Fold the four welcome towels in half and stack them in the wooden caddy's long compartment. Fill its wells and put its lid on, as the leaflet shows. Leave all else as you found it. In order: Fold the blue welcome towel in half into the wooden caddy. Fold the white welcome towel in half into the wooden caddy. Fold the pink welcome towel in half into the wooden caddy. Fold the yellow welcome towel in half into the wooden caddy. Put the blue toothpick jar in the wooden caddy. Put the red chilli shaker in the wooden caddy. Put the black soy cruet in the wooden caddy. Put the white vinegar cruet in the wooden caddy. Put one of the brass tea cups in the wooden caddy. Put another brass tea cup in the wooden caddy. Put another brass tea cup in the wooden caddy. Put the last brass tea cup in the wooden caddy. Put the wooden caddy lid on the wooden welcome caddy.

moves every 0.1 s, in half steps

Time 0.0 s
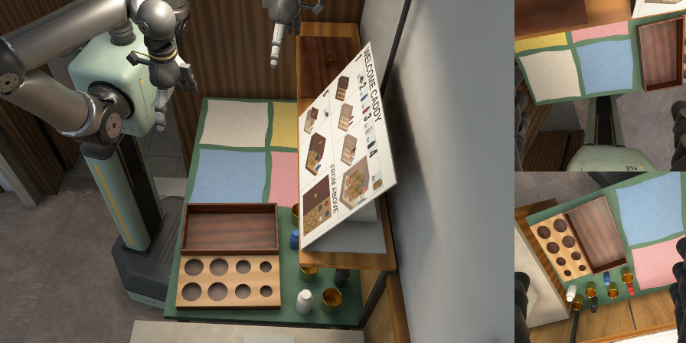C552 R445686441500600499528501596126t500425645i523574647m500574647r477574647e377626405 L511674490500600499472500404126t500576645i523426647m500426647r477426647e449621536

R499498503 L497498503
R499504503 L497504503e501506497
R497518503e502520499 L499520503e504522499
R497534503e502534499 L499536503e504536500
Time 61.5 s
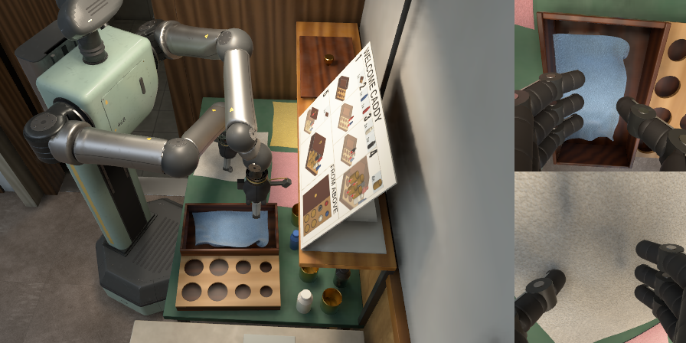C552 R472811505508597524528475593062t500459645i523540647m500539646r477540647e445711424 L495774429499600501501501400029t500524645i523478647m500477647r477478647e478683499

hold
R500502500
R499502496
R498502490
R498502484
R498502477
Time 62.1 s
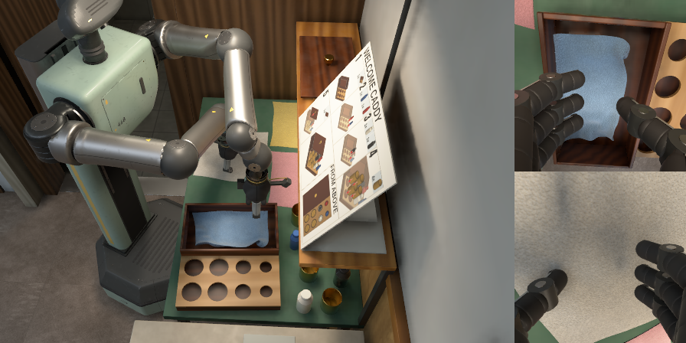C552 R472811504508597524528475593061t500460645i523540647m500539646r477540647e445711422 L495774429499600501501501400029t500524645i523478647m500477647r477478647e478683499

R499500475
R498502473t500497500
R498502471
R498502471t500496500
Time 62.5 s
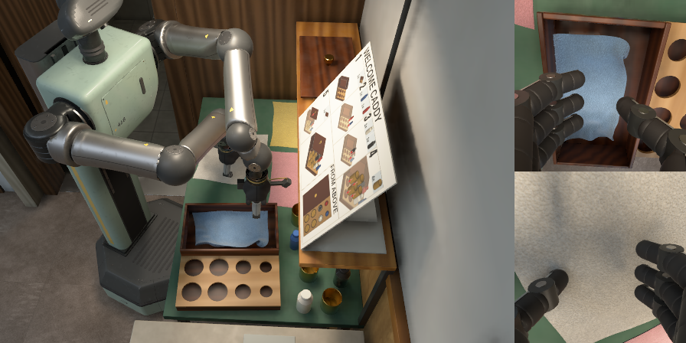C552 R472811498508597524528474593060t500462645i523540647m500539646r477540647e443711417 L495774429499600501501501400029t500524645i523478647m500477647r477478647e478683499

R498502473t500495501
R496502472t500494501
R496502472t500493501
R498502471
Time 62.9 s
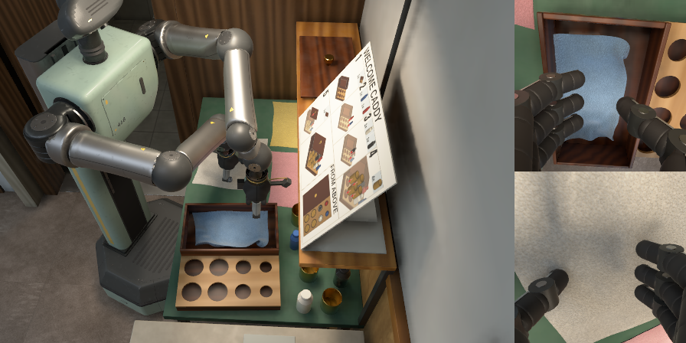C552 R472811493508597524528474593060t500461645i523540647m500539646r477540647e442711412 L495774429499600501501501400029t500524645i523478647m500477647r477478647e478683499

R498504471t500493500
R498504471t500492500
R498504471
R498502471t500491500
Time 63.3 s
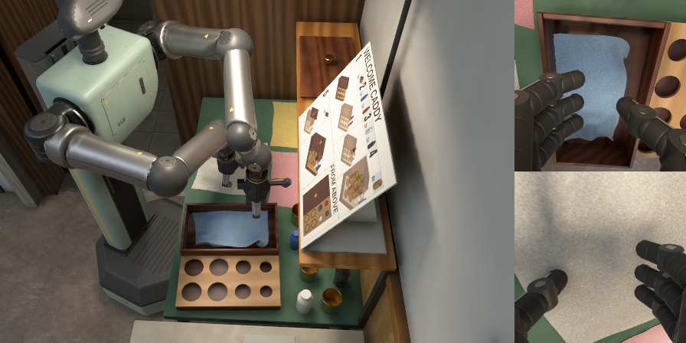C552 R472811487508597524528474593061t500460645i523540647m500539646r477540647e440710408 L495774429499600501501501400029t500524645i523478647m500477647r477478647e478683499

R498504471
R496504472
R496504472
R496504472t500492501
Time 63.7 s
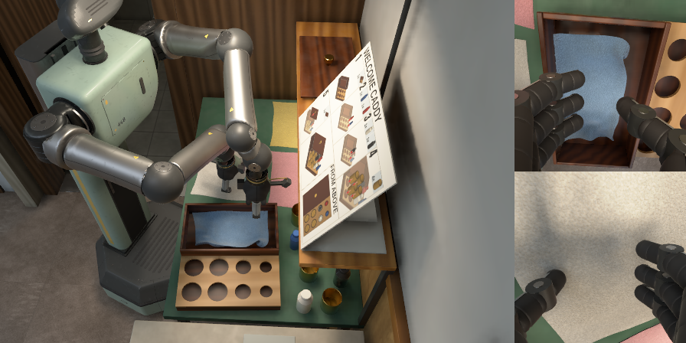C552 R472811482508597524528475593062t500459644i523540647m500539646r477540647e438710403 L495774429499600501501501400029t500524645i523478647m500477647r477478647e478683499

R497504475
R497504480
R498504484
R498504488
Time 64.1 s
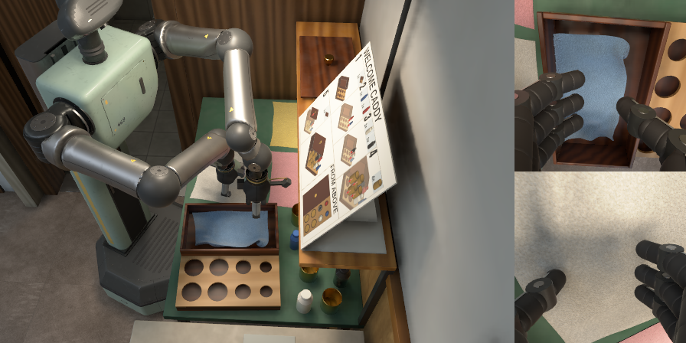C552 R472811478508597524528475593062t500459645i523540647m500539646r477540647e436710400 L495774429499600501501501400029t500524645i523478647m500477647r477478647e478683499

hold
R497504497
hold
Rt500492500
R497502497 L498498505t500503500i500497500m500497500r500497500
R494496496 L499500513t500507500i500493500m500493500r500493500
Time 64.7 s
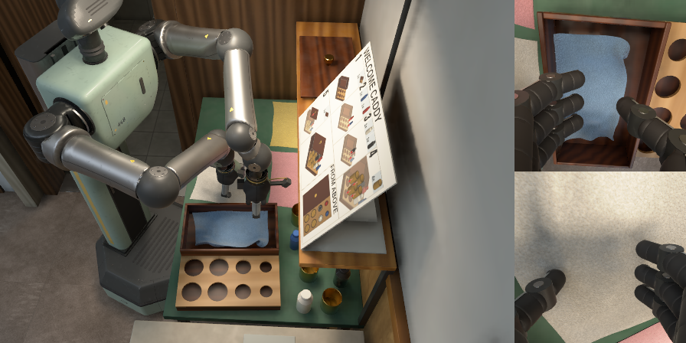C552 R472811477508597524528475593063t500458645i523540647m500539646r477540647e436709400 L495774430499600501501501400029t500524645i523477647m500477647r477477647e478683499

R490490497498498501500 L499500526499502498500t500510500i500490500m500490500r500490500
R490482502t500496500 L498500539t500512500i500488500m500489500r500488500
R489476504498498501500t500504500 L497502550500502500500t500513500i500488500m500488500r500488500
R486476503496498501500t500506500 L498504556500502500500
